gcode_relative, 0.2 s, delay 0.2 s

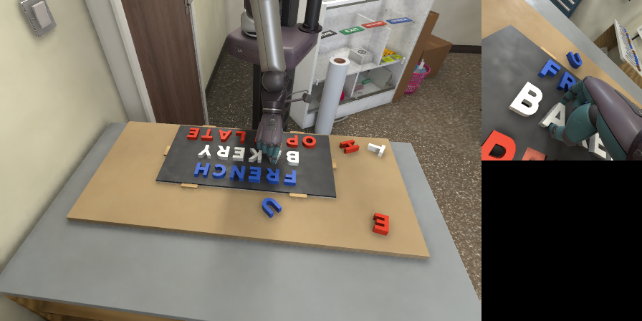R 424 246 43, 0 0 -100, 92 38 0, 24, tips 15 19 124, 15 71 125, 6 45 63, -10 42 56, -22 42 51. Base. Camera 1029 491 682, -60 -36 -71, -50 86 -2

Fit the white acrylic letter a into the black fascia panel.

G91 G1 X-0.2 Y0.0 Z2.4 A0.0 B0.0 C0.0 S35.3
M100 (thumb) -0.1 -7.9 0.2
M100 (index) 0.1 9.4 0.2
M100 (middle) 0.0 -0.5 2.5
M100 (ring) 0.1 -0.1 1.7
M100 (little) 0.1 -0.6 1.0
